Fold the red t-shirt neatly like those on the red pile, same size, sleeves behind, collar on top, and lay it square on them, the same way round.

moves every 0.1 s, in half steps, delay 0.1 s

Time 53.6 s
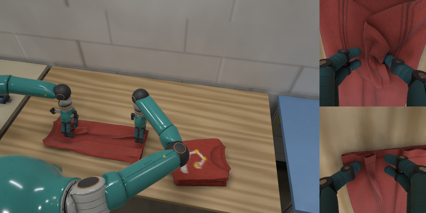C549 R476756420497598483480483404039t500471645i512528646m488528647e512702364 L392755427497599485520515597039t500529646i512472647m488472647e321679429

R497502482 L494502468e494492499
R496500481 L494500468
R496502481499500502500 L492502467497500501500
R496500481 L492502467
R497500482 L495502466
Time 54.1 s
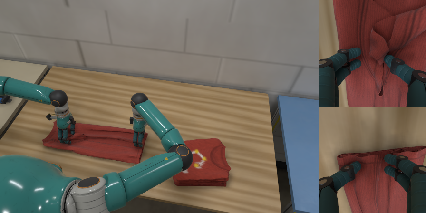C549 R475756414497598483480482404039t500471645i512528646m488528647e514702361 L390756419497599485520515597039t500529646i512472647m488472647e319678428

R497502482 L494500468
R496502481 L494500468
R496500481 L492502467
R497500482 L492502467
R497500482 L494500468t500500499
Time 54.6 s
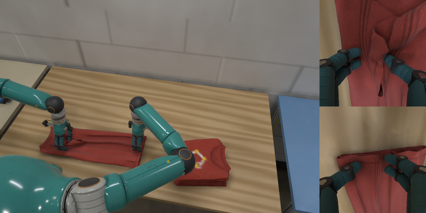C549 R474757409497598483481482404039t500471645i512528646m488528647e516702358 L388756410496599485520516597039t500529646i512472647m488472647e318678428

R496492483 L495492474
R498480485 L495482478
R498468487506500499500 L497468482504500500500
R497460489511500497500 L497460486508500498500
R498454492514500497500 L498452492511500497500t500500501
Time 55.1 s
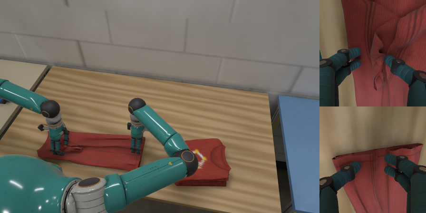C549 R473753405497599484480484403039t500471645i512528646m488528647e518700354 L387752403496599486519515597039t500529645i512472647m488472647e318676428

R498454496513500498500 L500452496511500497500e499460494
R500470500507500500500 L501468498
R500490500
L499500502500500500500
hold
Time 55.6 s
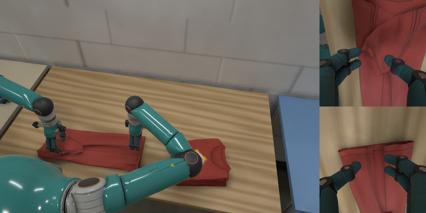C549 R473744404499600493480493402039t500471645i512528646m488528647e520695352 L386743402498600493520507598040t500529646i512472647m488472647e317668427

L502500501
R499500497500506500500 L510498506500506500500
R499500494500514500500 L518496513500512500500
R498498492500518500500 L523492519503514499500
R499498490501518498500 L527492521503516499500
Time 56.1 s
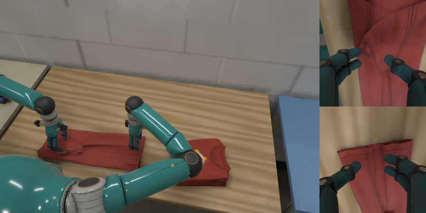C549 R472744403499600493475493403039t500471645i512528646m488528647e521695351 L388742403498600493524507597040t500529646i512472647m488472647e318669427

R497498489501520498500 L528492522501518498500
R496498491500524500500 L531492522501520498500
R496496488500526500500 L535492524503522499500
R497496486501526498500 L539492524503522499500
R497496486501528498500 L542492524503522499500
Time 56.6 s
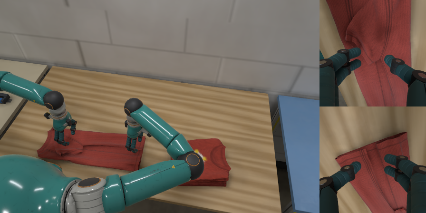C549 R472743401498600494456494410039t500471645i512528646m488528647e522694349 L396740409498600495541505591040t500529646i512472647m488472647e325668428

R497496486500530500500 L543490525503524499500
R497498486500532500500 L546492524503526499500
R495498485500532500500 L547492522502528497500
R496496483500532500500 L549494519504528498500
R496494483501534498500 L550494517504528498500
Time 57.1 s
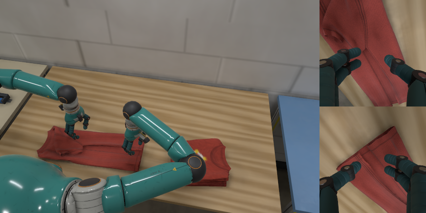C549 R471742397498600495432495426039t500471645i512528646m488528647e523693346 L409738416498600497561503579040t500529646i512472647m488472647e336669429

R496496483501534498500 L553496514503530499500
R495496485500534500500 L555496513503530499500
R495496485500534500500 L556498509502530497500
R496496483501534498500 L557498507501530498500
R496496483501532498500 L558500505501530498500
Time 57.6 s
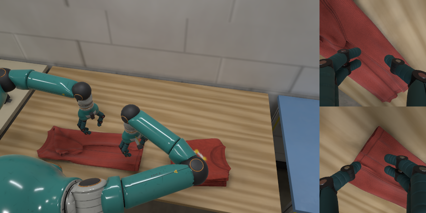C549 R469741392498600497411497455039t500471645i512528646m488528647e524691343 L425737420499600500582501557040t500529646i512472647m488472647e352671427

R496496483500532500500 L559500504501530498500
R495496485500532500500 L559502504502528501500
R497496486500530500500 L559500504502528501500
R497498486500528500500 L559500499501528498500
R497498486500526500500e503488492 L559500499501528498500
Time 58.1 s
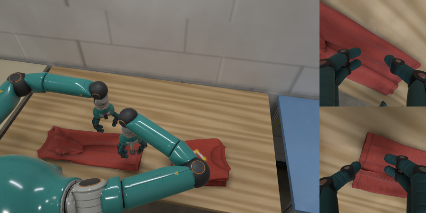C549 R468740388499600499402498480039t500471645i512528646m488528647e525690341 L439737421499600500594501535040t500529646i512472647m488472647e365672423

R496496488501526498500e503488495 L558502498500526500500
R496496488501524498500e503492495 L559502497500526500500
R496498491500522500500 L555502494501524498500
R498498492500520500500 L553502495501522498500
R498498492500518500500 L551502494501522498500
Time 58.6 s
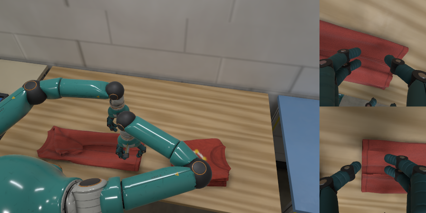C549 R467739385499600500400499504039t500471645i512528646m488528647e526688339 L455738420499600500599501511040t500529646i512472647m488472647e380675415

R498498492500514500500 L549502493503520499500
R499500494500508500500 L545504493502518501500
L540504492500518500500
R500500500 L538502493501516498500
L532502494501512498500
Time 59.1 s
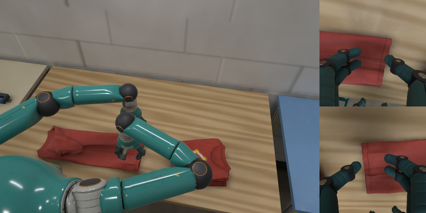C549 R467739383500600500401500514039t500471645i512528646m488528647e526687339 L467739418499600500600501492040t500529646i512472647m488472647e395677402

L519502496
L506500499500502500500
hold
L500500500
hold
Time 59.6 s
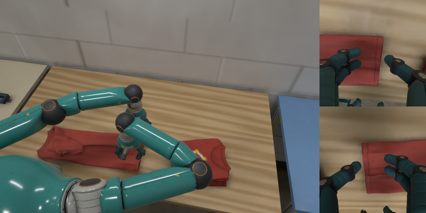C549 R467739383500600500401500514039t500471645i512528646m488528647e526687339 L472739417500600500599500486040t500529646i512472647m488472647e400678394

R500502500 L500504500
R500514500e501520503 L500518500e497512508
R500534500497500501500e502544508 L500536500497500501500e495530520
R501546498e504560509 L500548500e493544531
R500546500e504560509 L500546500e492544532
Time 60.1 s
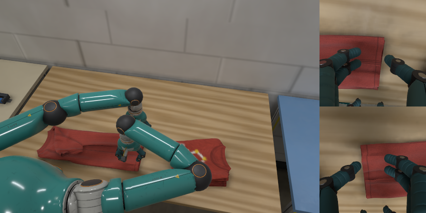C549 R467744383499600498401500514039t500471645i512528646m488528647e526692339 L472745417500600499599500486040t500529646i512472647m488472647e400682396

R499536502e503552507 L500534500503500499500e493536526
R500526500e503540507 L500524500e495528520
R502512501503500499500e503522502 L501506503503500499500e496512510
R502500501e500508500
hold
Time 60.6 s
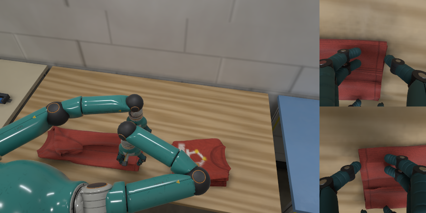C549 R467751384500600500401500514039t500471645i512528646m488528647e527704341 L472751417500600501599500486040t500529646i512472647m488472647e398691403

hold
hold
R497508501 L498508499
R494512501 L498512499
R494516501 L497516501498500499500
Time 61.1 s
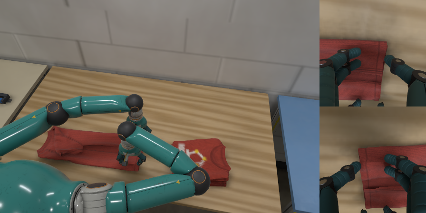C549 R467752384500600500401500514039t500471645i512528646m488528647e527705341 L471752417500600501599500486040t500529646i512472647m488472647e398691403

R496518502 L497518501
R496518502 L496516502
R497514501500502500500 L497514501
hold
R500502500 L500504500
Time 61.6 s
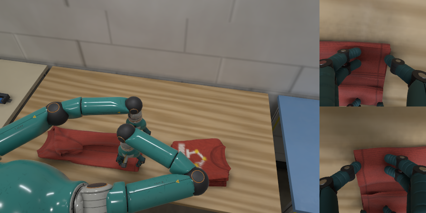C549 R466756384500600500401500515039t500471645i512528646m488528647e526708342 L471756417500600500599500486040t500529646i512472647m488472647e397693404

hold
R500502500
hold
R500502500 L500502500
R500504500 L500504500
R500506500 L500506500
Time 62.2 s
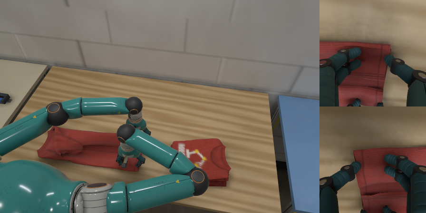C549 R466757384500600500401500515039t500471645i512528646m488528647e526708342 L471757417500600500599500486040t500529646i512472647m488472647e397693404

R500506500 L500508500
R500506500 L500508500
R500506500 L500506500
R500506500 L500506500
Rm500499500 L500508500t500499500m500501500
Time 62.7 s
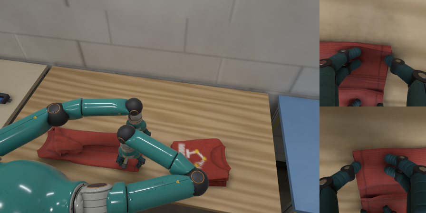C549 R466758384500600500401500515039t500471645i512528646m488528647e526709342 L471758417500600500599500486039t500529646i512472646m488472647e397694404

Rt500506499i500496499m500495499 L500508500t500494498i500504499m500504499
R500504500t500512497i500491498m500490498 Lt500489497i500507498m500508498
Rt500516495i500488497m500487497 L500506500t500487496i500510498m500510498
R500504500t500511497m500490498 Lt500491498i500507499
R500504500t500504500i500495500m500495500 L502504501t500497500m500504500
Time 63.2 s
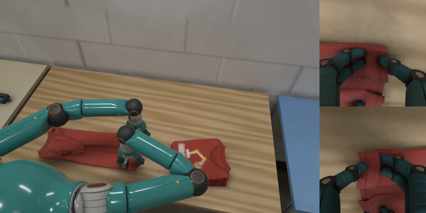C549 R466758384500600500401500515018t500484642i512519644m488518645e526709342 L471759417500600500599500486021t500518643i512479645m488480645e397695404

Rt500499502i500499501m500499501 L502506501i500501501m500501501
R503504499t500497502i500501502 Lt500502502
Li500499501m500499501
R502506501t500497501m500501501 Lt500503501i500499501
Rt500498501i500501501 Lt500502501
Rt500497501i500503501m500503501 Lt500503501i500498501m500498501
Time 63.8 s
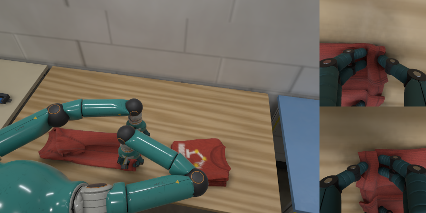C549 R465759384499600500401499515016t500483644i512516645m488516645e526709342 L471759417500600500599500486019t500518644i512481645m488482645e397695404

Rt500494502i500506502m500506502 Lt500505501i500496501m500496501
R503504499t500493502i500507502m500507502 Lt500506501i500495501m500494501
Rt500494501i500507501m500508501 Lt500506501i500495501
R500506500t500496500i500507501m500508501 Lt500506502i500495502m500494502
Ri500507501m500508502 Li500495502m500494502
Ri500507501 Lt500504501i500495502
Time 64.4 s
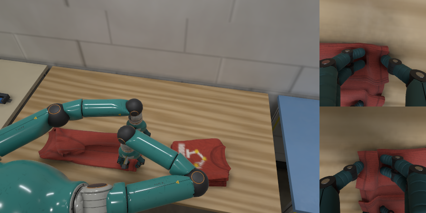C549 R466758384500600500401500515028t500475645i512521646m488521645e526709341 L471759417500600500599500486027t500523645i512479645m488479645e397695404

Ri500504501m500505502 Lt500501500i500497501m500496501
Rt500507498i500496499m500497500 Lt500495499i500503500m500502500
R500504500t500516495i500488497m500490498 L498506499t500489497i500507498m500506499
Rt500523491i500482495m500484495 Lt500485495i500511497m500510498
Rt500521491i500482494m500483494 L500506500t500485495i500512497m500512497
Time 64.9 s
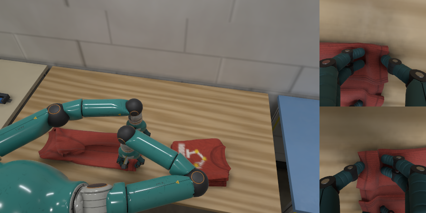C549 R466758384499600500401499515022t500480644i512520645m488520645e526709341 L471759417500600500599500486024t500521645i512480646m488479646e397695404

R503504499t500513495i500488496m500488496 Lt500489496i500510497
R500504500t500505500i500494500m500495500 L502504501t500495499i500505499m500505499
R500504500t500500502i500498501m500498501 L502506501t500500502i500501501m500502501
Rt500498502i500499501m500500501 Lt500503502i500499501m500500501
Rt500498502i500500501 L500506500t500503502i500499501m500499501
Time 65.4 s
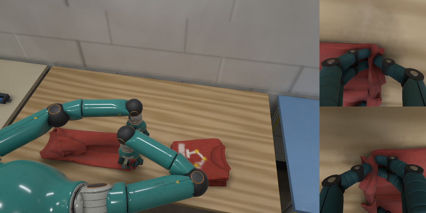C549 R466759384500600500401500515003t500490642i512511644m488511644e526709342 L471759417500600500599500486005t500510642i512488644m488487644e397695404

Rm500501501 Li500499501m500499501
R500506500t500498501i500502501m500502502 Lt500503501i500498501m500498501
Rt500497502i500503502m500504503 Lt500504502i500496502m500496502
Rt500496502i500505502m500505503 Lt500505502m500497502
Ri500504502 Lt500502502i500498502m500499502
Rt500504499i500500501m500500501 Lt500496499i500502500m500502500
R500506500t500509496i500496499m500497499 Lt500487495i500509497m500508497
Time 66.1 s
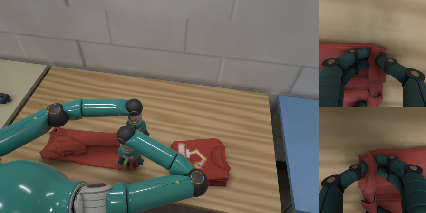C549 R466759384500600500401500515009t500485645i512512645m488511645e526709342 L471759417500600500599500486010t500515644i512487645m488487645e397695404

Rt500511496i500494499m500495499 L500506500t500482492i500513495m500512495
Rt500511496i500493498m500494499 Lt500483492i500513495m500513495
R503504499t500515493i500490496m500490497 Lt500484492i500513495m500513495
Rt500518491i500487495m500487495 L502506501t500481490i500515494m500515494
Rt500522488i500483493m500484493 Lt500479488i500517492m500517493
Rt500523487i500483493m500483493 Lt500478487i500518492
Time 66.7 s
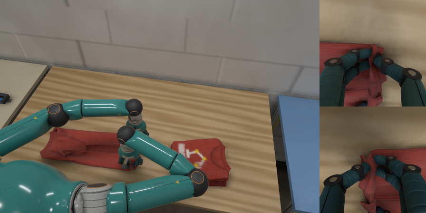C549 R466759384500600500401500515002t500490644i512509644m488509644e526709342 L471759417500600500599500486002t500509643i512490644m488490644e397695404

R502506501t500524486i500482492m500483492 Lm500518492
hold
Rm500483492
hold
L500508500
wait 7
R497498501 L497498501
R493488500 L492490502
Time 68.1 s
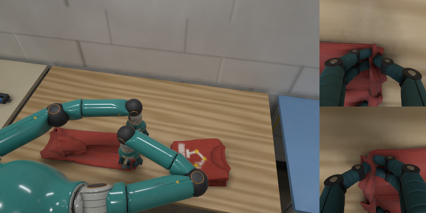C549 R466759384500600500401500515001t500490644i512508645m488508644e526709342 L471759417500600500599500486001t500509643i512491644m488490644e397695404

R488482500500498500500m500483492 L489484503
R486478500t500524486m500482492 L486478503
R485478502499500497500i500484492 L486476503497500501500
R482478503 L485476505
R482476503 L482476503500500500500
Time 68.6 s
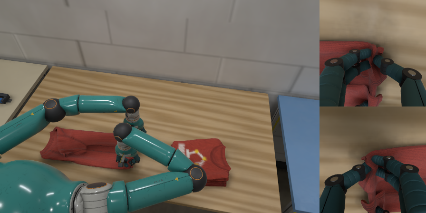C549 R463754384500600500401500514000t500491644i512506644m488508644e525709346 L468755418500600499599500486001t500509643i512491645m488491644e393692408

R480474502e492484528 L480474502501500498500
R477474502499500497500e491472534 L479474503499500497500
R477474502e488468535 L476474504
R475474503499500497500e487468536 L475474503498500499500
R473474502e483476539 L473474502499500497500
